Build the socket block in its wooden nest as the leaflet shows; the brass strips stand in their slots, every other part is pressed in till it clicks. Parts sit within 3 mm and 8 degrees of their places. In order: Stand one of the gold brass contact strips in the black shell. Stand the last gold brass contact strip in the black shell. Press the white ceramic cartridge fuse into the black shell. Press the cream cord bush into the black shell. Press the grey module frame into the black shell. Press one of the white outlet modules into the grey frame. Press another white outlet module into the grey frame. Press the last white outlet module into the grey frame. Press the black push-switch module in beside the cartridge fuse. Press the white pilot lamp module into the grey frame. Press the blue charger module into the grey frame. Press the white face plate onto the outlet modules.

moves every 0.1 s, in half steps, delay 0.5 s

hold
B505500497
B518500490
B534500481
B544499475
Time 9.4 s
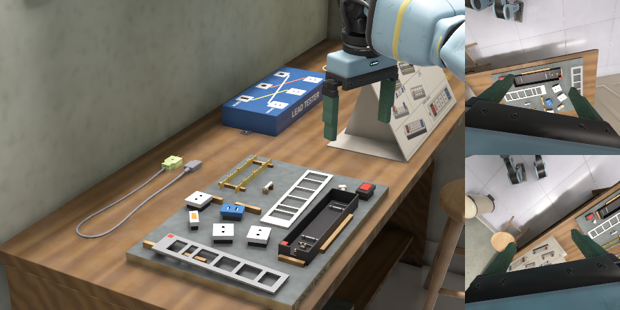C526 R625612605500600499419500442110e689592628 L550628531501600499419500441110e590586466

B545499475
B535499480
B518500489
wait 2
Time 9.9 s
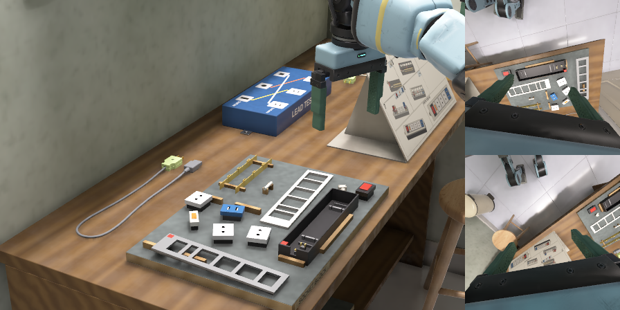C526 R623612615500600500417500445110e688592634 L545628544500600500417500444110e584586475

hold
hold
hold
hold
hold
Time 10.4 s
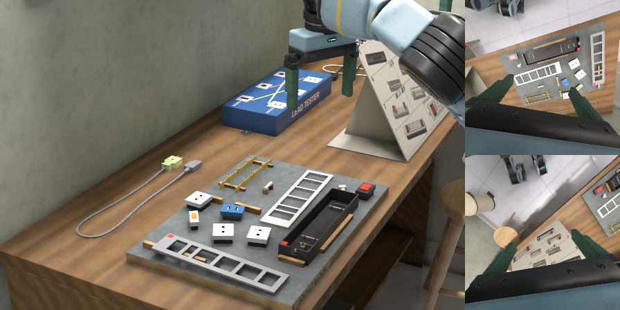C526 R620612629500600499414500449110e685592648 L539628563501600499414500448110e572586495

L496506504500494500460
L488514512500482500460
L475530527500462500460e483500525
L463546541500442500460e471504537
L455556549502430500460e467504547
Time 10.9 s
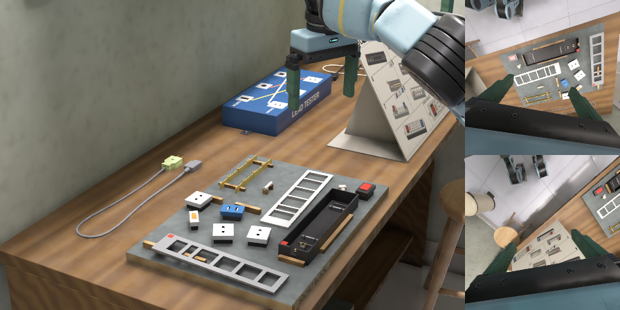C526 R620612629500600499414500449110e686592647 L539628562501600499414500448110e573586494

L454558551502426500460e467508551
L454560553502424500473e470504559
L454562553502424500500e466512559
L454560553502424500500e468514561
L452562553502422500500e466522561
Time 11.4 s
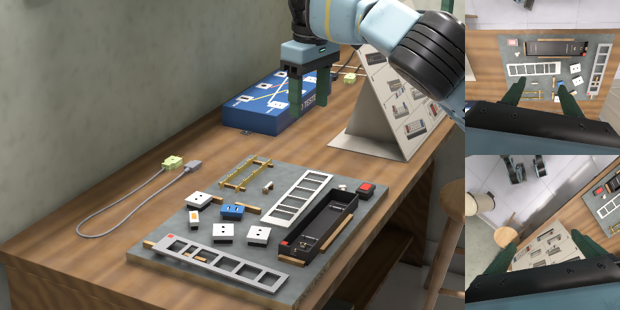C526 R620612629500600499414500449110e686592647 L533636569501600499436500423057e569586500

L452560555502422502500e470522565
L454560553500424500500e468530565
L454560553500424500500e470536565
L452560553502424500500e472540565
L454558551502428502500e476542565
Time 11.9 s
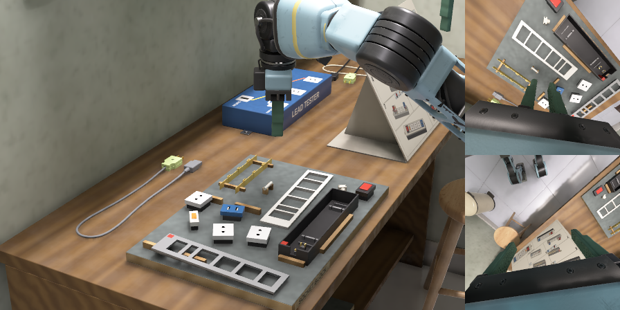C526 R620612629500600500414500449110e686592647 L520652583501600500503500400023e560588515

L459550547502434502500e480542559
L473536533502454500500e485534540
L485520518502474500500e493520520
Le496508508
L498502502
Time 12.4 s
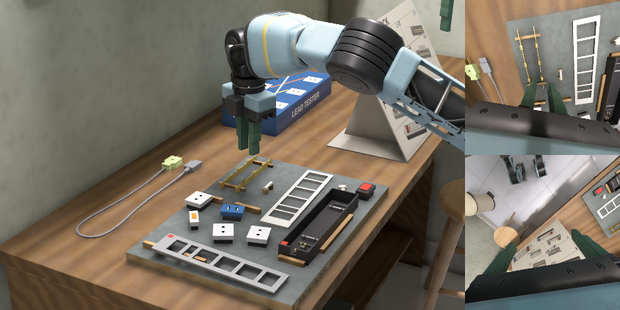C526 R620612629500600500414500449110e686592647 L506670598500600499572499431023e551599537

hold
L500500500500500500500
L500502500
L498512500
L496524498
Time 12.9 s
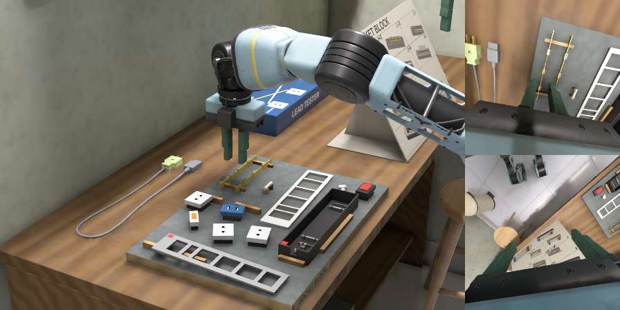C526 R620612629500600499414500449110e686593647 L502675602500600500587500450023e548604543

L496534498500498500500
L498536498
L498530500
L500520500
L500512500
hold
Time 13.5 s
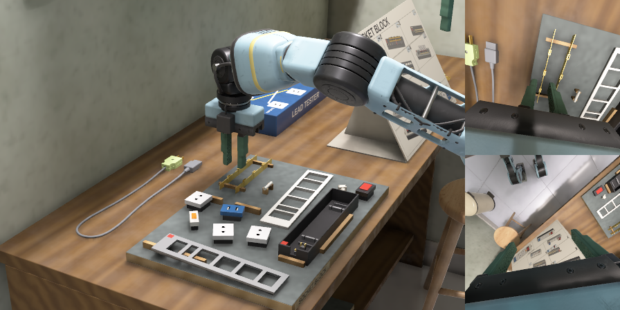C526 R620612629500600499414500449110e686593647 L501680602500600500587500450023e548606543

hold
L500500500500500500477
hold
hold
hold
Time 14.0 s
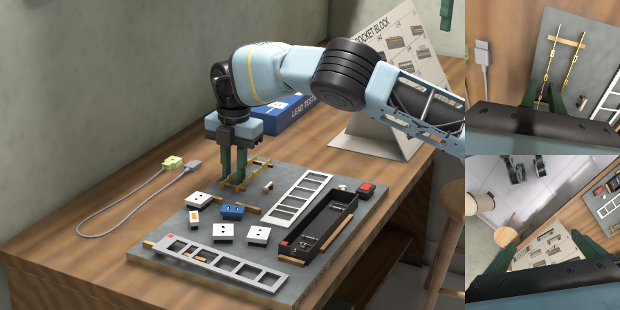C526 R620612629500600499414500449110e686593647 L501685602500600500587500451023e547608544

hold
hold
L500482500
L500464500
L502452498
L508452490
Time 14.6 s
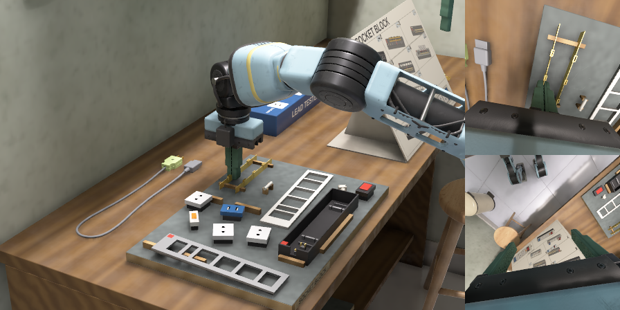C526 R620612629500600499414500449110e686593647 L501685602500600500587500451000e547608544

L523468465
L540488439
L554498418
L561500410498500500500
L561500408498500500500e519496389
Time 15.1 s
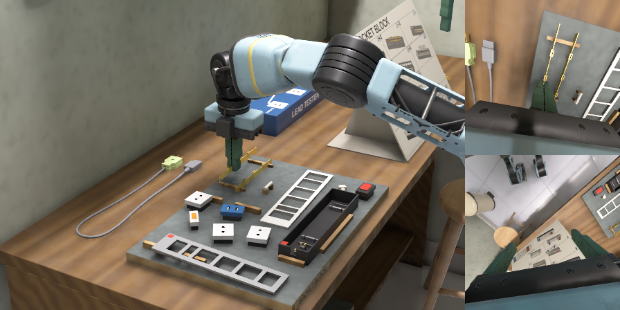C526 R620612629500600499414500449110e686593647 L501677602500600500587500451000e548604542

L561500410e523502393
L561500412e537488407
L563502410e550478416
L563502406e560476416
L563500404
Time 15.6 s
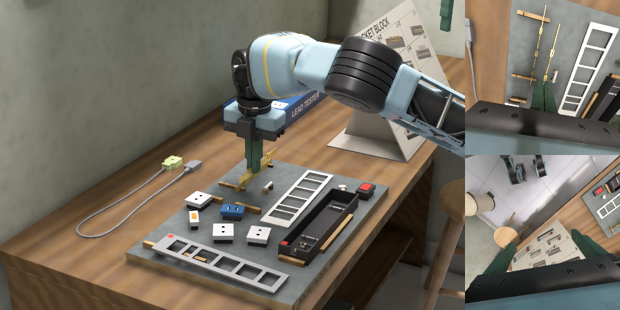C526 R620612629500600499414500449110e685593647 L513674586500600500587500451000e550601521

L557500414e564488426
L548500429e556492440
L529510453e535496467
L511522478
L504530494
